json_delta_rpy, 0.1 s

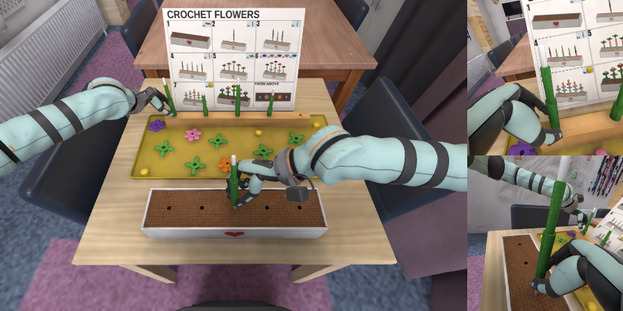R 387 -3 853, -39 41 -82, 71 71 2, 4, tips 14 28 104, 13 50 106, 5 38 54. L 704 195 802, 14 -55 -82, -97 -25 1, 16, tips 13 -19 105, 13 -59 105, 5 -37 63. Base. Head 0 40. Camera 206 0 1253, 58 0 -81, 0 -100 0

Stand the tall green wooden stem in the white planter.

{"right": {"position": {"x": -0.4, "y": 0.1, "z": -7.3}, "grip": 0.00}, "left": {"position": {"x": 0.7, "y": -1.4, "z": -0.8}}}
